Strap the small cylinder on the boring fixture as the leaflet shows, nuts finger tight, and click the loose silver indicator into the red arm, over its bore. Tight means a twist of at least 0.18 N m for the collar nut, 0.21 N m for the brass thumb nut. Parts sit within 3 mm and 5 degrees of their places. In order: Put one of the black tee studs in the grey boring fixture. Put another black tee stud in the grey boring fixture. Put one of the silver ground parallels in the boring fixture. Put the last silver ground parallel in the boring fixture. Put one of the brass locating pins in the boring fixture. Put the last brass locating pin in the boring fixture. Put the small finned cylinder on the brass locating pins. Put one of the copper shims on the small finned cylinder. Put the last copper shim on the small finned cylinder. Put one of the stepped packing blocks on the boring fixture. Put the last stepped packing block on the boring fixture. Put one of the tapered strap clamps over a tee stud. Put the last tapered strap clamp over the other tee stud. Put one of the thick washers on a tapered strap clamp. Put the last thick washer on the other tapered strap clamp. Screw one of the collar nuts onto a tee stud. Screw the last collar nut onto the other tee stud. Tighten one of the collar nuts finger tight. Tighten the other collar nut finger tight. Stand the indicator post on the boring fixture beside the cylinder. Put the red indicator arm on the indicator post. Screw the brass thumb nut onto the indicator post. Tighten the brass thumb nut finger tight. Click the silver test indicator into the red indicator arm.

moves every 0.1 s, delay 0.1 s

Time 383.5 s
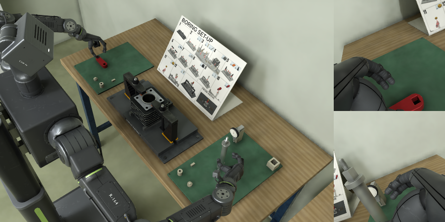C550 R559765413473536589595494531046t513510604i519569606m506569606r492534556l482533550e485739332 L419777576523593471422500437041t513488604i520434605m505434605r492466556l482467550e336707533

hold
hold
R501498500497496499500t500503500i500499500m500499500
R503497501494492498500t501510499i500495499m500495499r500500498l500500499
R505495502491489497500t500503500i500499500m500498500r500500499l500500499
R505495502490488496500t500510499i500495500m500494499r500500498
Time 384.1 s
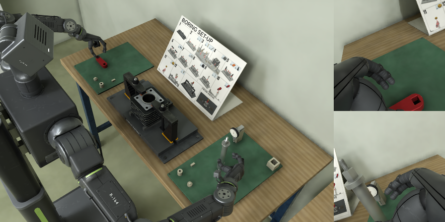C550 R560765414469539587593495536038t513515604i519566605m506566605r492534555l482533550e488738333 L419777576523593471422500437041t513488604i520434605m505434605r492466556l482467550e336707533

R505494502489487496500t499496500i501501500m500501500r500500501l500500501
R505494501488487495500l500500501
R506493501488487495500
R505494502489487495500
R505494502489487494500
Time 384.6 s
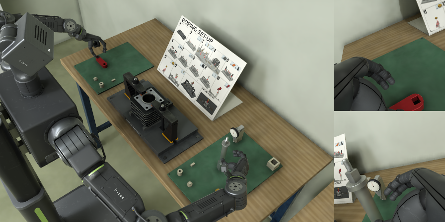C550 R562763414458553574586496552041t512513604i520567605m506566605r492534556l482533550e495734338 L419777576523593471422500437041t513488604i520434605m505434605r492466556l482467550e336707533

R505494503489487494500
R505494502490487493500
R504494502490486493500
R504494503490486492500
R504494503490486492500
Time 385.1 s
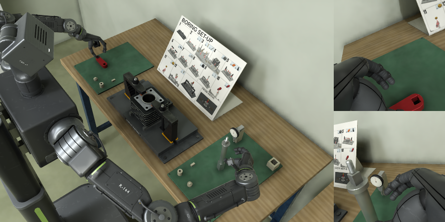C550 R564762415451566558575497566042t512512604i520567605m506566605r492534556l482533550e501733346 L419777576523593471422500437041t513488604i520434605m505434605r492466556l482467550e336707533

R504494503491487492500
R504495503491487492500
R504494502492487491500e515489518
R504495503492486491500e514486518
R504494503492486490500e512484515
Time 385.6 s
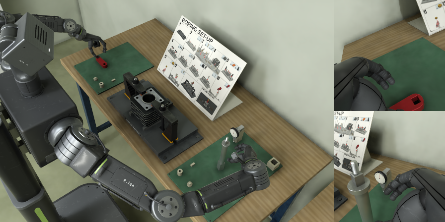C550 R566760416450577540561498579042t512512604i520567605m506566605r492534556l482533550e506729353 L419777576523593471422500437041t513488604i520434605m505434605r492466556l482467550e336707533

R504494502492486490500e512484515
R504494502493487490500e511484514
R503494502493487490500e510484513
R503495502494487490500e508485512
R503495502494488490500e508486511
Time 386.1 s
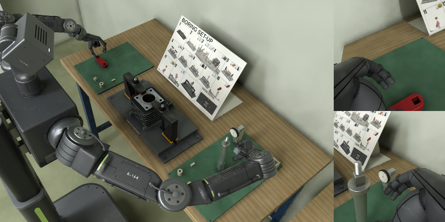C550 R568759416455586524546499589042t512512604i520567605m506566605r492534556l482533550e510723358 L419777576523593471422500437041t513488604i520434605m505434605r492466556l482467550e336707533

R502496501496491493500e506490509
hold
hold
hold
hold
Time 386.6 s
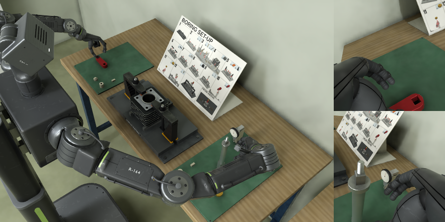C550 R569758416460590516537500593042t512512604i520567605m506566605r492534556l482533550e511721360 L419777576523593471422500437041t513488604i520434605m505434605r492466556l482467550e336707533

R496505501
R493511502e497500494
R489519504
R486524504500500499500
R484524505
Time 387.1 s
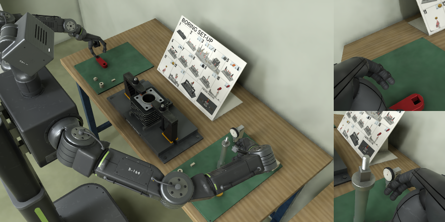C550 R566763418460591515537500593042t512512604i520567605m506566605r492534556l482533550e510722357 L419777576523593471422500437041t513488604i520434605m505434605r492466556l482467550e336707533

R483520505
R482514506
R482509506t501503500i500497500m500498500
R484505505t501505500i500495500m500495500
R487503504
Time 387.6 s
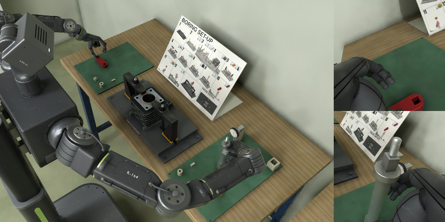C550 R560769420461591515537500593037t513514604i520564605m506564605r492534556l482533550e507723352 L419777576523593471422500437041t513488604i520434605m505434605r492466556l482467550e336707533

R491501502t500504500i500495500m500495500
Rt500503500i500496500m500495500
Rt500503500i500496500m500495500
R499500500t500503500i500496500m500495500
Rt500503500i500496500m500495500
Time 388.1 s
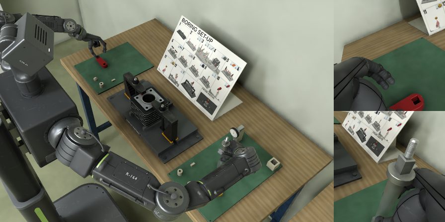C550 R558769421461591516537500593025t513519604i520558605m506557605r492534556l482533550e507723351 L419777576523593471422500437041t513488604i520434605m505434605r492466556l482467550e336707533

Rt500503500i500496500m500495500
Rt500503500i500496500m500495500
Rt500503500i500496500m500495500
Rt500503500i500496500m499500500
Rt500499500i500495500m500501500
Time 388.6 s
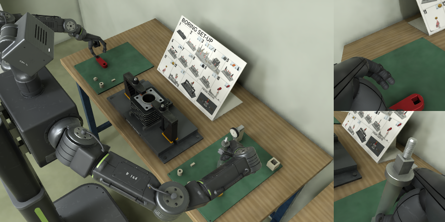C550 R558769421461591516537500593017t513523604i520552605m506552606r492534556l482533550e507724351 L419777576523593471422500437041t513488604i520434605m505434605r492466556l482467550e336707533

Ri500495500
Rt500504499i499499499m500496499
Rt501512498i498496498m500493498r500500498l500500498
Rt501510498i499498499m499494498l501500498
Rt500511498i499496499m499494498r500500497
R499498499t500512497i499494498m499493497l501501498
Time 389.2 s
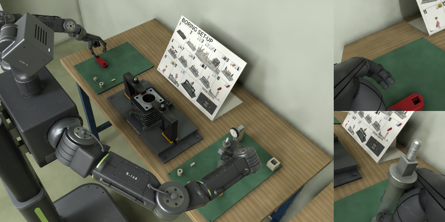C550 R558769421461591516537500593014t513524604i520550605m505551605r492534553l483533548e507724351 L419777576523593471422500437041t513488604i520434605m505434605r492466556l482467550e336707533

R499494499t501513496m500492497r500500498l501500498
R499490499t501515495i499493497m500490496r500500498
R500485499r500500498l500500498
R500483499t502517494i499492497m500489495r500500498l500500498
R499486499t502519493i499492497r500500498
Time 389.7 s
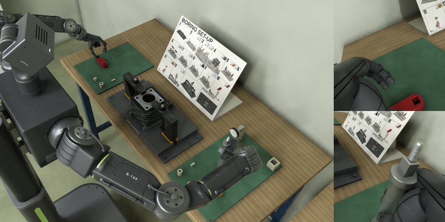C550 R558766421461591516537500593013t512524604i520549604m505551606r492533551l482533546e507723350 L420777576523593471422500437041t513488604i520434605m505434605r492466556l482467550e336707533

R499489499t502520493m499488494r500500498l500500498
Ri498492497r500501498
Rl500501499
Rt502520493
hold
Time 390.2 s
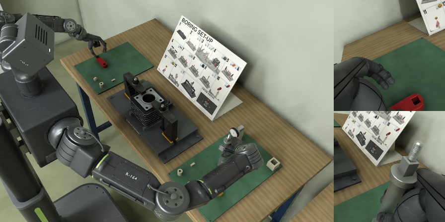C550 R558764421461591516537500593012t512525604i519549604m504551605r492535548l482534543e507722350 L420777576523593471422500437041t513488604i520434605m505434605r492466556l482467550e336707533

Rr500501499l500501499
hold
R499500500
R498503500
R498507500500500499500r499501499
R498510499
R498511499500500498500
R498509499
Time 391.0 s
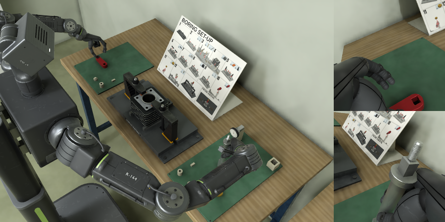C550 R558768421462591516537500593012t512525604i519549604m504551605r491536547l482535543e507723350 L420777576523593471422500437041t513488604i520434605m505434605r492466556l482467550e336707533

hold
R499501499
R499501499t501511497i499496499m500494497
R499500499500499500500t499500500i500500501m500500501
Rt500499500i500501500m500501500
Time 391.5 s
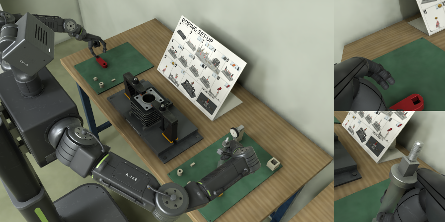C550 R558769421462591516537499593013t512524604i519549605m504551605r491536547l482535543e506724350 L419777576523593471422500437041t513488604i520434605m505434605r492466556l482467550e336707533

R499500500t500498500i500502500m500502500
Ri500502499m500502499
Rt500498500i500503500m500503500
Rt500496500i500506500m500505500r500499503l500500502
Rt500497500l500499502
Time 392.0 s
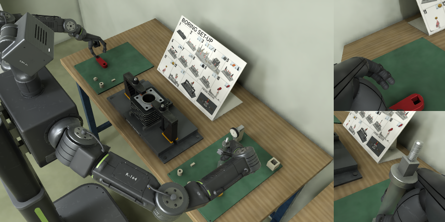C550 R557769421462591515536499593019t512521604i520552605m504555606r491536547l482535543e506724350 L419777576523593471422500437041t513488604i520434605m505434605r492466556l482467550e336707533

Rt500499500i500504500m501503499r500499506l501498505
Rt500501500m501501500r500499504l500499503
Ri500501500r500500503
Rr500500502l500500501
Rl500500501
R500499499r500500502
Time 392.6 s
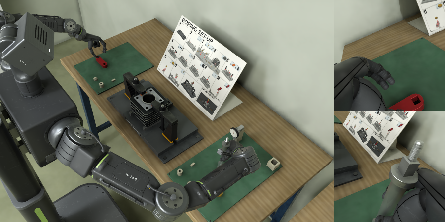C550 R557769421462591515536499593025t512520604i520557605m505558606r491534554l482533548e506724351 L419777576523593471422500437041t513488604i520434605m505434605r492466556l482467550e336707533

R501499498l500500501
Rl501500501
R501499498r500499501l501500501
hold
Rl500500501
hold
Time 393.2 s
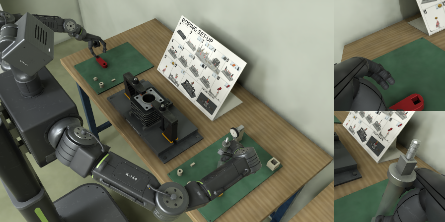C550 R558769420462591515536499593025t512520604i520557605m505558606r491533556l482533549e507724351 L419777576523593471422500437041t513488604i520434605m505434605r492466556l482467550e336707533

Rt500505500i500497501m500494500
hold
Rt500505500i500496500m500494499
Rt500499500i500494500m500494500
Rt500499500i500494500m500496500
Ri500494500m500500499
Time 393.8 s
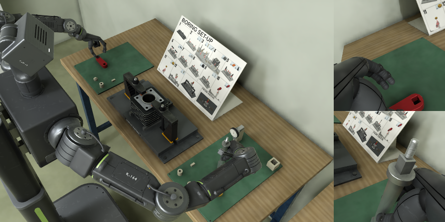C550 R558769420462591515536499593017t512523605i520552606m505552606r491533556l482533550e507724351 L419777576523593471422500437041t513488604i520434605m505434605r492466556l482467550e336707533

Ri500493499m500501499
R499500499t501508498i500497498m500496498
Rt502517495i499493497m500491497r500500498l501500498
hold
Rt502517495i498492497m499492497r500500497
Rt502517495i498491497m499491497l500500498
